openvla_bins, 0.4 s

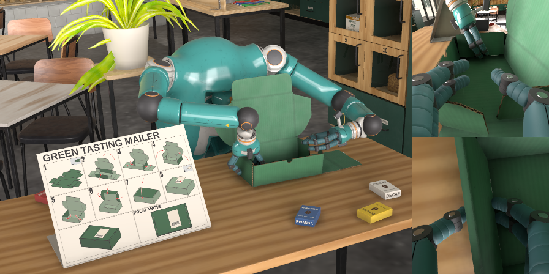R 130 109 2036, 2 70 71, 96 -21 18, 27, tips 0 -20 144, 12 21 145, -12 26 146. L 347 21 2064, -94 27 -19, -26 -22 94, 27, tips 0 23 145, 12 -22 147, -12 -21 146. Base. Camera 1608, -5 -94 -34

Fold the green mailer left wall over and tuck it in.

125 129 127 128 128 128 11 128 133 126 128 123 126 128 123 126 128 128 128 128 128 128 56 128 128 128 128 128 128 128 128 128 128 128 128
